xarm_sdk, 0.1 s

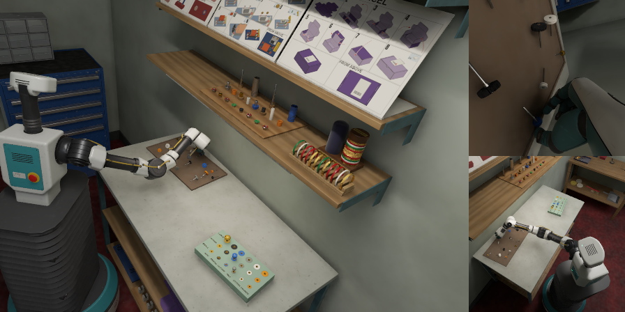R 574 -629 29, 45 -36 -82, 62 78 0, 12, tips 15 28 124, 15 68 125, 6 44 74, -10 40 66, -22 39 59. Base. Camera -1100 -808 1189, 82 -1 -57, 8 -99 13
arm.set_servo_cartesian([574.1, -628.8, 29.2, -179.9, 34.9, 141.5])
arm.set_gripper_position(108)
arm.move_thumb(15.2, 28.4, 124.3)
arm.move_index(15.4, 67.6, 125.1)
arm.move_middle(6.3, 43.6, 73.9)
arm.move_ring(-10.0, 40.0, 65.9)
arm.move_little(-21.6, 39.4, 59.1)
base.move(0.0, 0.0, 0.0)

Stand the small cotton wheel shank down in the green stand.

arm.set_servo_cartesian([574.4, -629.1, 21.0, -179.8, 35.0, 141.5])
arm.set_gripper_position(86)
arm.move_thumb(15.0, 28.7, 124.0)
arm.move_index(15.4, 65.6, 124.6)
arm.move_middle(6.1, 43.2, 73.7)
arm.move_ring(-10.1, 40.5, 65.3)
arm.move_little(-20.6, 38.7, 58.8)
